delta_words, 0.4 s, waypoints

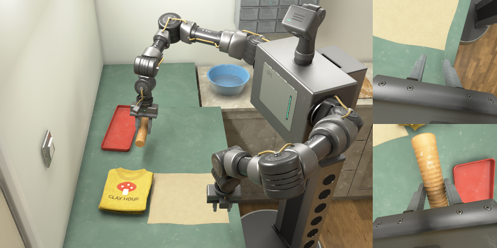R -187 1117 1350, -9 98 -20, -99 -8 8, 39. L 120 1126 937, 0 98 21, 100 0 -1, 37. Base. Camera 1233, 0 63 78, 100 0 0

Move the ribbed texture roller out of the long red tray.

R right 96 near 123 ccw 3 tipright 3 close 19 L right 0 B500500500
